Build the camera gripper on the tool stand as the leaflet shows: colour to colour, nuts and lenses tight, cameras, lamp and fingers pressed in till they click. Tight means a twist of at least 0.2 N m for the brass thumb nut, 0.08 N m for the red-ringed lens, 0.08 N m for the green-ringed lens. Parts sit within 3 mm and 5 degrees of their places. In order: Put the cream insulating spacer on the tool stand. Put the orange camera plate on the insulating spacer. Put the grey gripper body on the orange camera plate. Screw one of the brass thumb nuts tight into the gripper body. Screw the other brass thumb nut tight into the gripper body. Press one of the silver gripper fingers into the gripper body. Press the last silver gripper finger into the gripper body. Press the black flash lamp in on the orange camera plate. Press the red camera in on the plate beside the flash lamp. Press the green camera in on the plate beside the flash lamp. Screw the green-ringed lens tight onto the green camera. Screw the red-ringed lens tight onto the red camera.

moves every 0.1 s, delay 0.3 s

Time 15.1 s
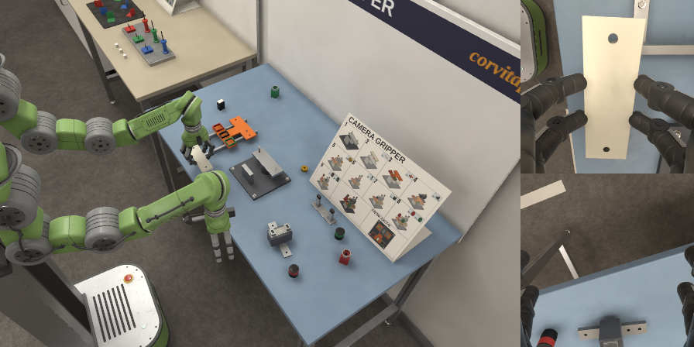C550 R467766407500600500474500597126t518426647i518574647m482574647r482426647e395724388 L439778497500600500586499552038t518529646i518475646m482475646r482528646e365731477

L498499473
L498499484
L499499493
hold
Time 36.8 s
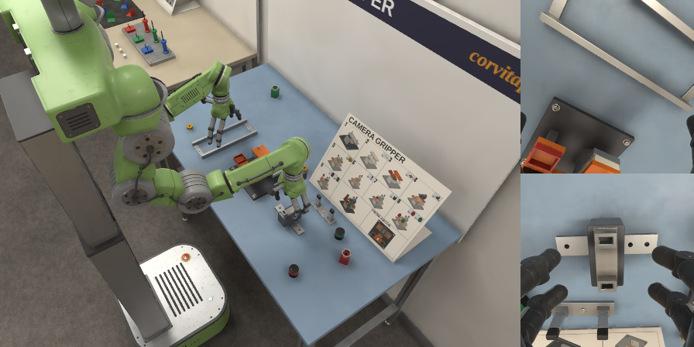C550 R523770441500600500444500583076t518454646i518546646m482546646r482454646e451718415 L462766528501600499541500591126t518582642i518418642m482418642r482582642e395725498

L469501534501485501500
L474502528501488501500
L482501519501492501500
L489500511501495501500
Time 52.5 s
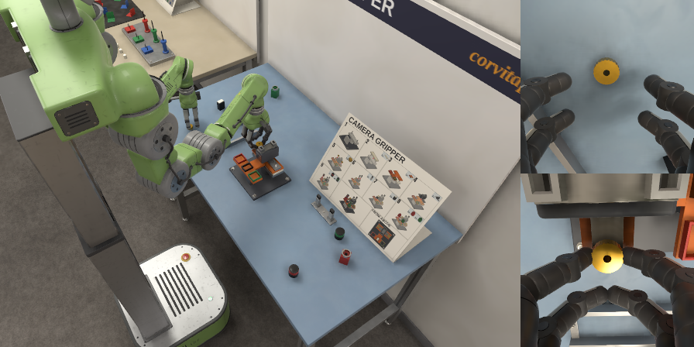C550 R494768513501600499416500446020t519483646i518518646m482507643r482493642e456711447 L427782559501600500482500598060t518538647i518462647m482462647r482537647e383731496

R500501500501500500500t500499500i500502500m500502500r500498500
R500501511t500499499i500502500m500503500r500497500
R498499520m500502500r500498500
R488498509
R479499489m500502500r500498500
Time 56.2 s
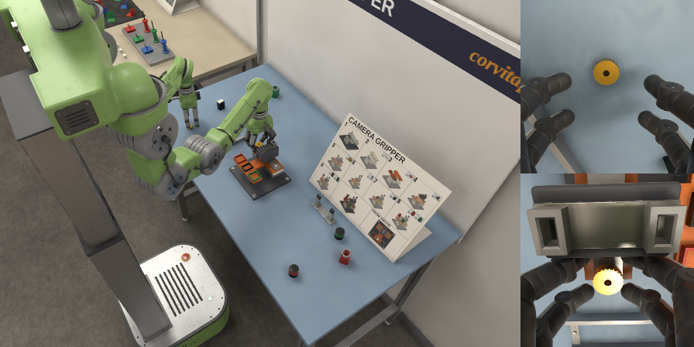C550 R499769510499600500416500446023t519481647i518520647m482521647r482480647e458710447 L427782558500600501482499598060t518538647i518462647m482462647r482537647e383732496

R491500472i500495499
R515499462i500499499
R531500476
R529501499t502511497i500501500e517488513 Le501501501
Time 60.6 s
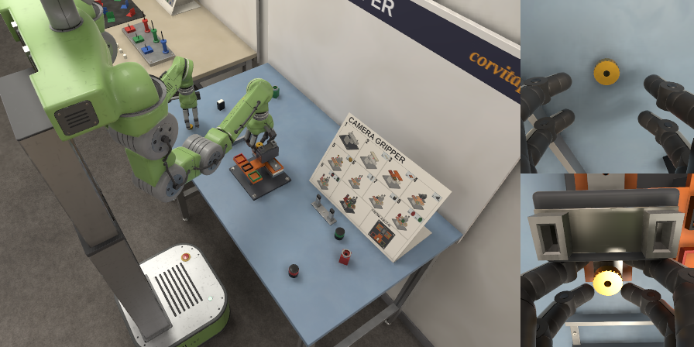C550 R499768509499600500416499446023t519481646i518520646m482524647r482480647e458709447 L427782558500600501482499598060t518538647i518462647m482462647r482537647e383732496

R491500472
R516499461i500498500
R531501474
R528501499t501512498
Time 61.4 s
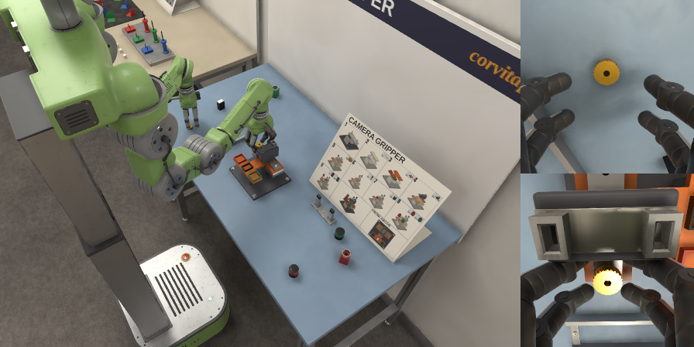C550 R499768508500600500416500446024t519480647i518520646m482521647r482480647e457711444 L427782558501600501482499598060t518538647i518462647m482462647r482537647e383732496

R491500472
R515499462i500499500
R532501474
R533503494t505511498
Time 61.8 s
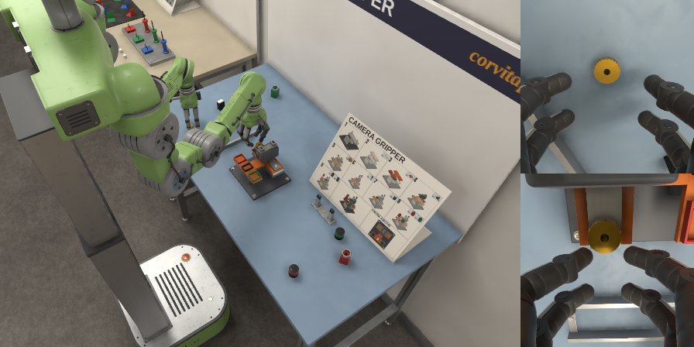C550 R489768514500600500416500445025t518479647i518520647m482520647r482480647e453712444 L426782559501600500482500598060t518538647i518462647m482462647r482537647e383732496

R510499523
R485499535500500499500t500501500
R475499522500494499500
R477497505501488499500i500490498
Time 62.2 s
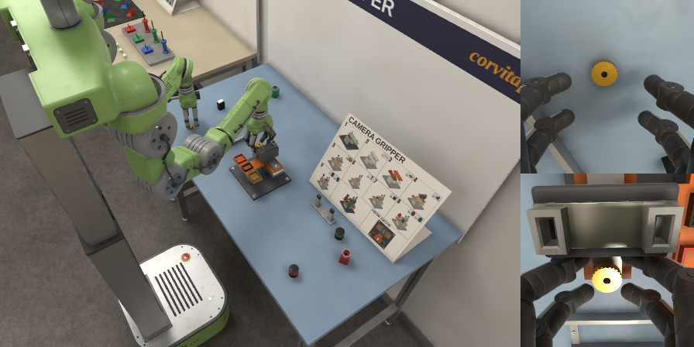C550 R499768508500600500416500445024t518480647i518520647m482520647r482480647e457711444 L427782559501600501482499598060t518538647i518462647m482462647r482537647e383732496

R488500491500485500500t500499500i500492498
R498500488500484500500i500498499
R504500487500484500500
R506499488500484500500i500501500
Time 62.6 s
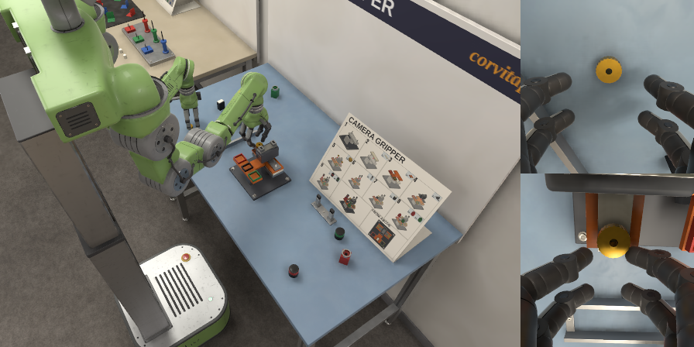C550 R492768516500600500421500438025t518481647i518522647m482520647r482480647e455710448 L427782559500600501482500598060t518538647i518462647m482462647r482537647e383732495

R504500490500484500500
R502500494500486500500
R500500497500491500500
Rt500502499
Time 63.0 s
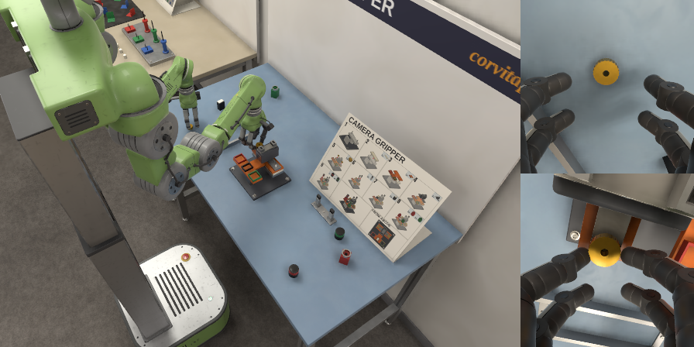C550 R492768512500600500438500421025t519479647i518520646m482520647r482480647e454711445 L427782559501600501482499598060t518538647i518462647m482462647r482537647e383732496

hold
hold
hold
hold
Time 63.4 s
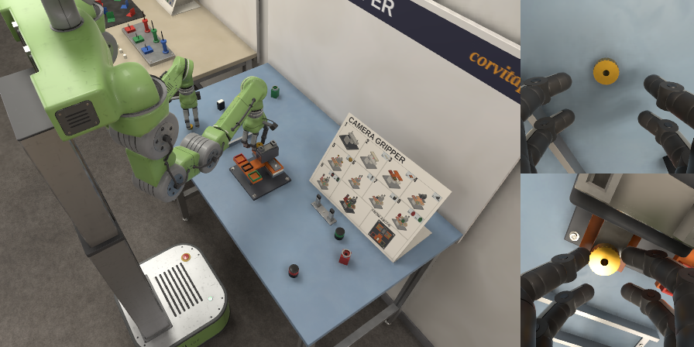C550 R493769510500600500450500413025t519479647i518520646m482520647r482480647e454710443 L427782559501600500482500598060t518538647i518462647m482462647r482537647e383732496

R498499500t500502500
R498499501
hold
hold
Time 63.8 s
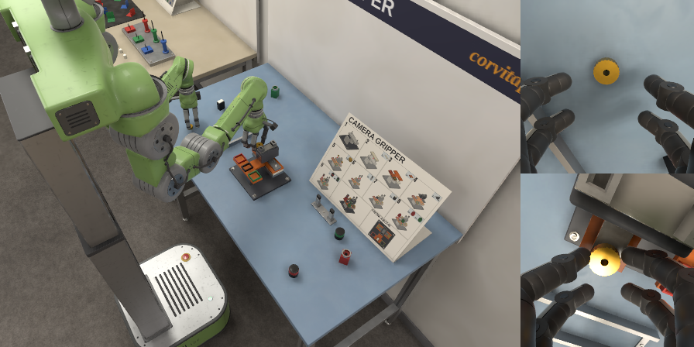C550 R493769510500600500450500413024t519480646i518520646m482520647r482480647e454710443 L427782559501600501482500598060t518538647i518462647m482462647r482537647e383732496

Rt499501500
hold
Ri500498500m500497500r500503500
Ri500496500m500495500r500505500
Rr500505500
Rt501500500i500501500m500495500r500505500
Ri500501500m500495500r500505500
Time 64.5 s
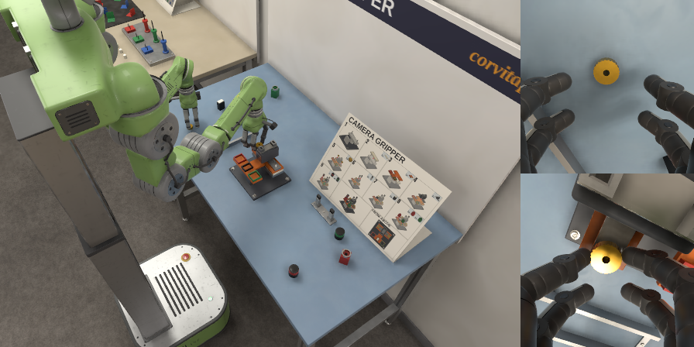C550 R493769511500600500450500414024t518480647i518520646m482520646r482480647e454710444 L427782559501600501482500598060t518538647i518462647m482462647r482537647e383732496

Rt500506498i500492498m500494498r500507498
Rt500517493i500477490m500481490r500520490
R499499499t500525488i500465482m500470482r500530481
R499499499500501500500t500527487i500463479m500472482r500527482
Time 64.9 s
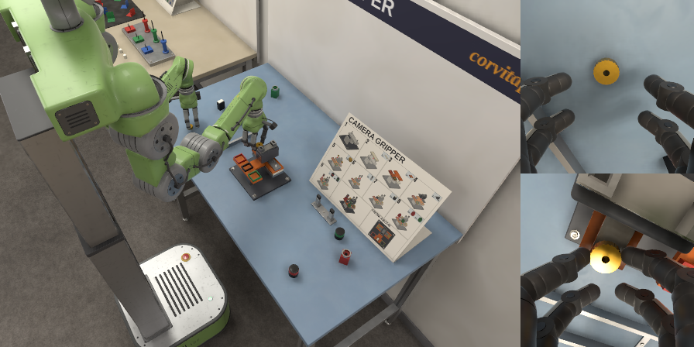C550 R493769511500600500450500414024t519480647i518520647m482514647r482486647e454710444 L427782559501600501482500598060t518538647i518462647m482462647r482537647e383732496

R499499500500507500500t500527487e501495502 Le500501501
R499499502500514500500
R500499502500517500500i500463479m500475484
R501499501500517500500
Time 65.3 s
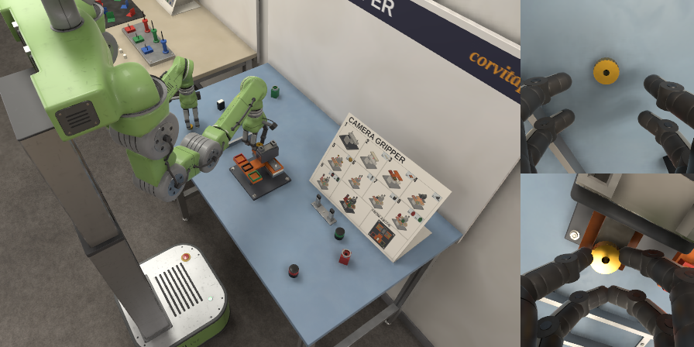C550 R493769511500600500448500414018t519482646i518517646m482505642r482495642e454710444 L427782559500600501482500598060t518538647i518462647m482462647r482537647e383732496

R501499501500517500500
R501499501500517500500
R501499500500517500500
R502499500501517500500
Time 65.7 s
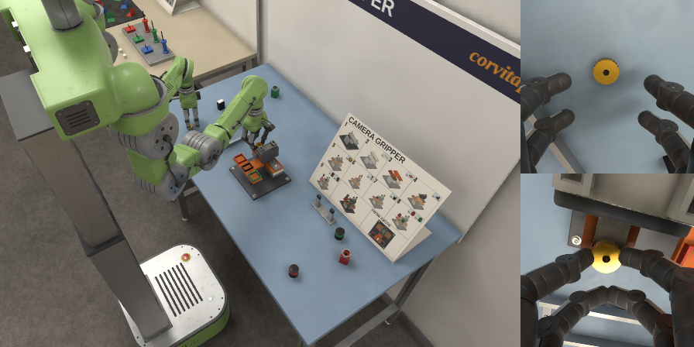C550 R493769512500600499429500429018t518483646i518516646m482505642r482495642e455710445 L427782559501600501482500598060t518538647i518462647m482462647r482537647e383733496

R501499499501513500500
R498499498500494500500
hold
hold
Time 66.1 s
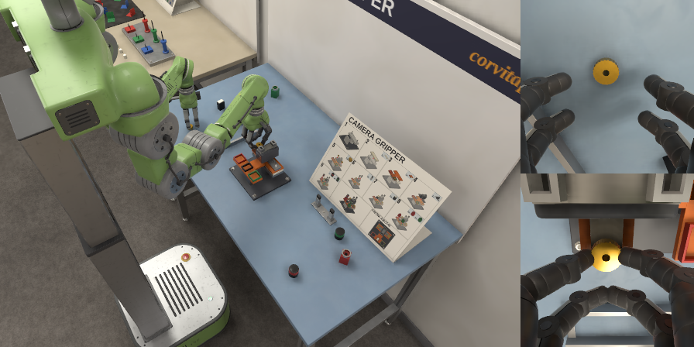C550 R494769513500600500416500446018t517483646i518516646m482505642r482495642e456710446 L427782559501600501482500598060t518538647i518462647m482462647r482537647e383733496

hold
hold
R501499499500507500500
R502499499500514500500
R503499499500517499500
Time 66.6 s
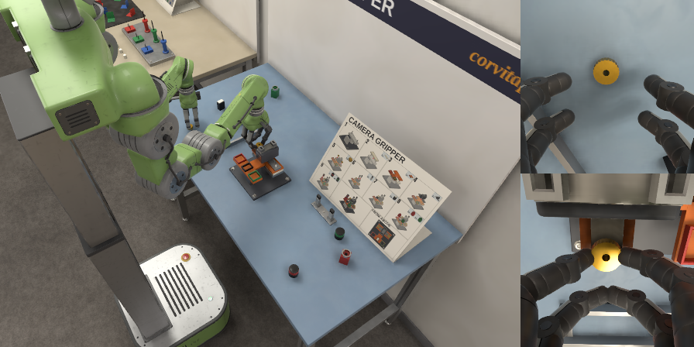C550 R494769513500600500419500441017t518483646i518516646m482505642r482495642e455710446 L427782559501600501482500598060t518538647i518462647m482462647r482537647e383733496

R503499499500517499500
R502499499500517500500
R502499499500517500500
R502499499500517500500i499464479
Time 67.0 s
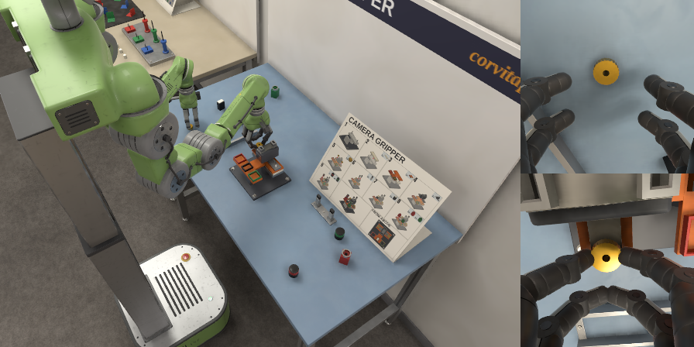C550 R495769513500600500411500454018t517483646i518517646m482505642r482495642e456710446 L427782559501600501482500598060t518538647i518462647m482462647r482537647e383733496

R502499499500517500500i499464479
R502499499500517500500i498463479
R502499499500516500500i498463479
R501499499500511500500i498463479
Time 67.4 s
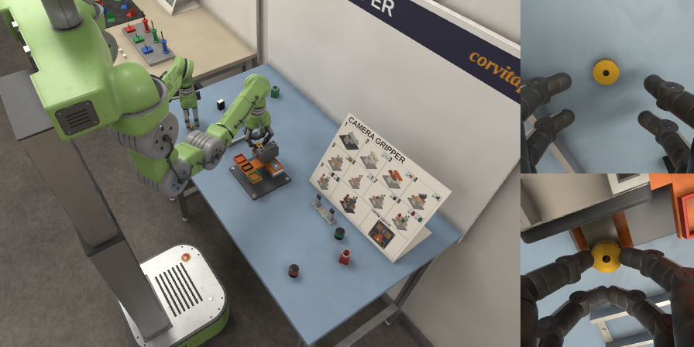C550 R496769513500600499403500477018t517483646i518517646m482505642r482495642e456711447 L427782559501600501482500598060t518538647i518462647m482462647r482537647e383733496

Ri498463479
Ri498463479
Ri498463479
Rt502520491i498471486m500480489r500520489 L500500499t500497500i500503500m500503500r500497500
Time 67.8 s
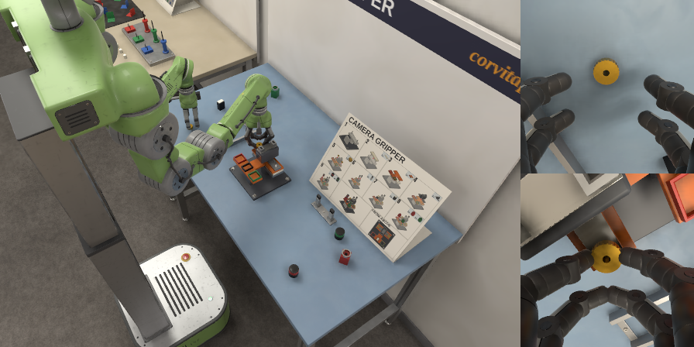C550 R496769513500600499400500497018t517483646i518517646m482505642r482495642e457711447 L427782559501600501482500598060t518538647i518462647m482462647r482537647e383733496

R500498499t501507498i499489497m500493497r500507497 L500505498t500492500i500508500m500508500r500491500
Rt500499500i500501500m500501500r500499500 L500511498t500488500i500512500m500512500r500488500
R500498499t500499500 L500514498500500501500t500488500i500512500m500512500r500488500
R500496499t500499499i500501499m500501499r500499499 L500514499t500488500i500512500m500512500r500487500
R500491499t500498500i500501500m500502500r500498500 L500511499t500488500i500512500m500512500r500488500
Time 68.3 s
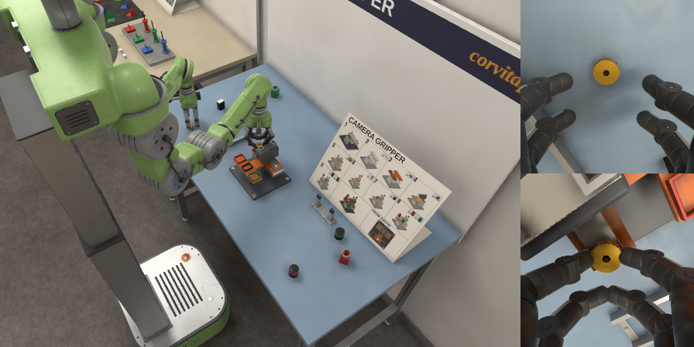C550 R496769513500600499400500496019t517482646i518517646m482505643r482495643e457711447 L427783559501600500482500598054t518535647i518465647m482465647r482535647e383733496

R499486498t501495500i500504500m500508501r500492501 L500508499t500496499i500505499m500506498r500494498
R499484498t501494501i500506500m500513503r500487503 Lt500489495i500517494m500517493r500483493
R499484499t501497500i500504500m500513503r500487503 Lt500483492i500526488m500524488r500476488
R500490499t501499500m500510502r500490502 Lt500480491i500528486m500524488r500476487
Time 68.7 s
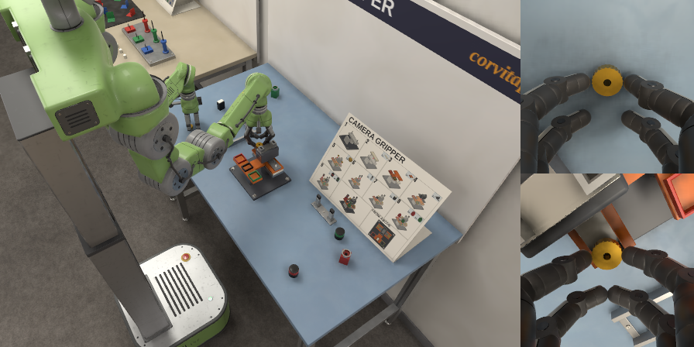C550 R497766513500600499400500498025t517479646i518520647m482508643r482492643e457710447 L427790559499600500482500598022t518518647i518480647m482481647r482518647e383734495

Rm500506501r500494501 Lt500480491i500529486m500517492r500483491
Rm500504501 Lt500479491
Li500528487r500484492
Rr500499500 Lt500480492i500527488m500515493r500485493
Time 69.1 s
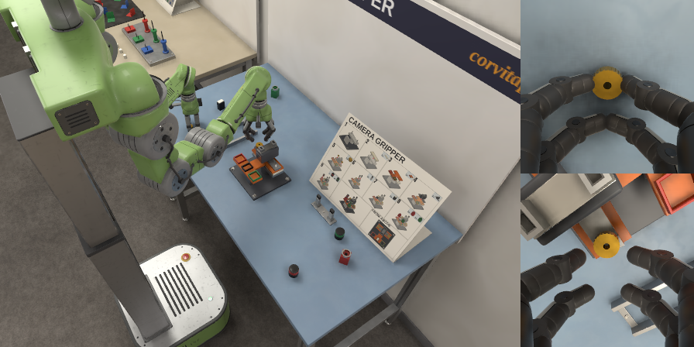C550 R497761513500600499400500498034t518475647i518525647m482521646r482479646e457709448 L427790559500600500482500598018t518517646i518483645m482494641r482505641e383734495

Lt500482492i500526488m500514493r500486493
R499498498 Lt500483493i500525489m500512494r500488494
R499494498 L500495498t500485494i500523490m500510495r500489495
R501488496 L503489496500501500500i500522491m500509496r500490495
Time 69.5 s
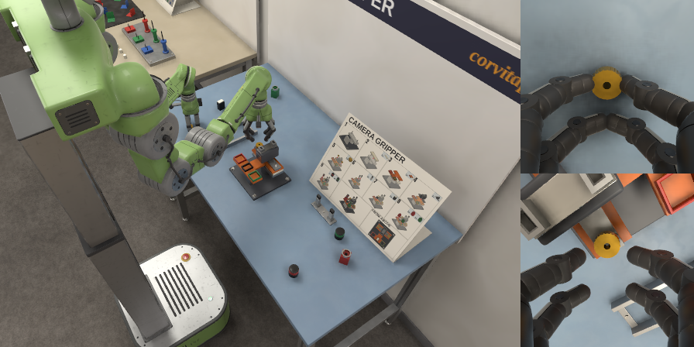C550 R497761513500600499400500498034t518475647i518525647m482525647r482476646e457709448 L427790559500600500482500598018t518516646i518482646m482495642r482505642e383734495

R504479489500503500500 L511484489500505500500t500486495i500521492m500508497r500491496
R506473480500507500500 L520481481500508500500t500487495i500520493m500507497r500492497
R511472468500512500500 L529480474500511500500i500519493m500507497r500493497
R515475457500515500500 L535480469500514500500t500488495i500518493m500506497r500494497
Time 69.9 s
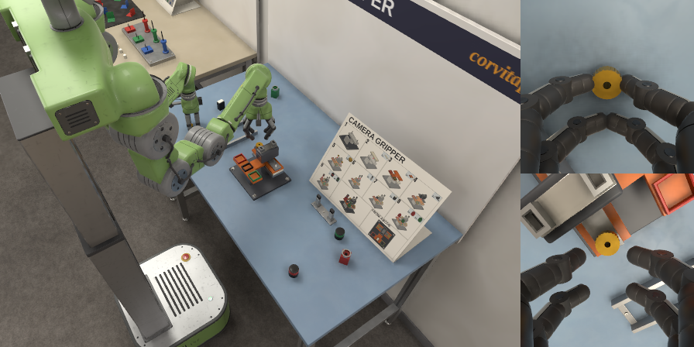C550 R497757512500600499400500498034t518475647i518525647m482525647r482476646e457708448 L428787558500600500483500599019t518517646i518482646m482494642r482505642e383734495

R517480451500516500500 L538480467500515499500i500517494m500505498r500495498
R518484450499517500500 L538480467499515499500t500489496i500516494m500504498r500496498
R518487450499518500500e497490475 L538480467499514499500i500515494m500503498e509498504
R518489449499519500500e498493486 L538480467499514499500t500490496r500496498e519493506
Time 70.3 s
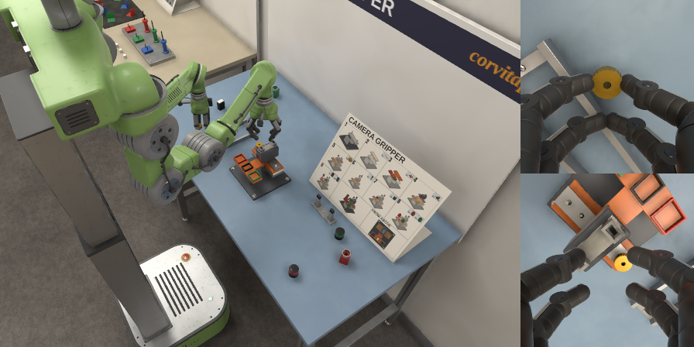C550 R502746498500600500401500516034t518475647i518525647m482525647r482476646e457705440 L441779547500600501501499600019t518517646i518482646m482494642r482506643e384732495

R518491448499519500500 L538479468499514500500m500503499r500497498
R519493448499518500500 L537479468499514499500
R519495448499518500500 L537479467498514499500
R518496448499519500500 L537478467498514499500t500489496m500504498r500496498
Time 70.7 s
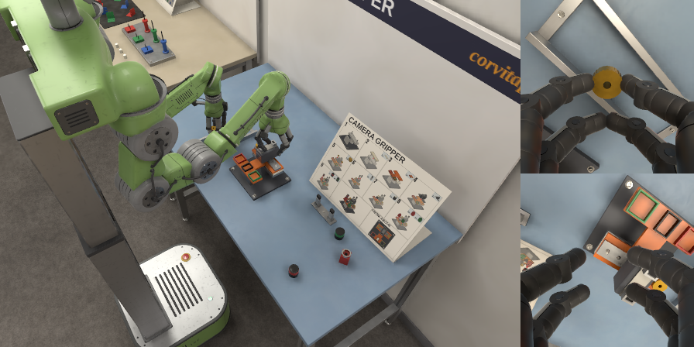C550 R511741474501600501411500545034t518475647i518525647m482525647r482476646e455703427 L460770531500600501525499597019t518517646i518482646m482493642r482506642e393729498

R518497448499519500500 L536478468499514499500
R518498447499519500500 L536478468499514498500
R518498448499518500500 L536479467499514498500
R517499449499518500500 L537481466499514499500
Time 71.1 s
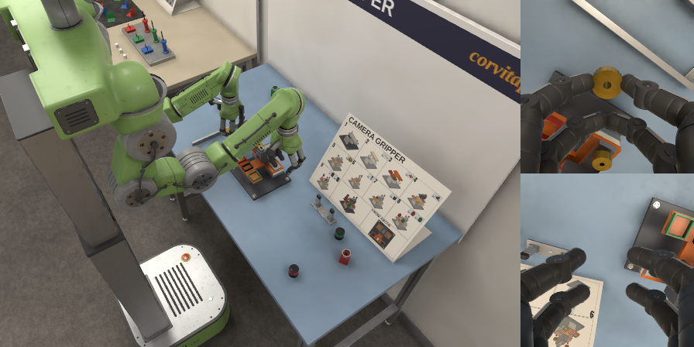C550 R519739455500600501424500565034t518475647i518525647m482525647r482476646e455703421 L474762519501600499542500591019t518517646i518482646m482493642r482506642e402725499

R515500455499516500500 L537483466500514499500
R513501464499513500500 L536485465500515499500
R508500475499509500500 L536488464500516500500
R504499485499506499500e502496497 L535493463501516500500
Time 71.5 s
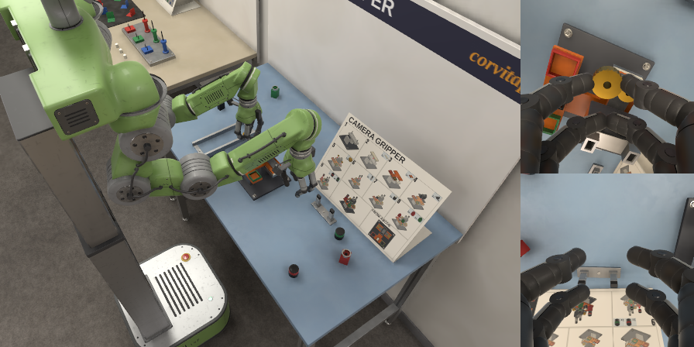C550 R527739433500600500444500583034t518475647i518525647m482525647r482476646e456702415 L491754504501600498560500580019t518517646i518482646m482493642r482506642e416718497

R501499493 L532505465501514500500
L528518470501513500500
R498499500500500500500 L519528480501509499500
R498499501 L509532490500505499500
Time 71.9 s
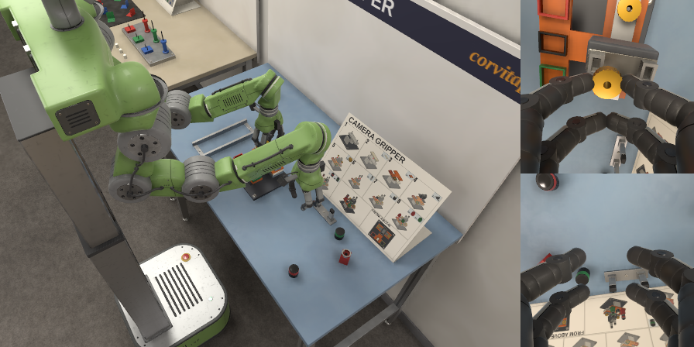C550 R531739424500600500454500589034t518475647i518525647m482525647r482476646e458702413 L507750489500600500577500564019t518517646i518482646m482493642r482506642e431711491

L502527497
L500517500
L498508501
L498502501
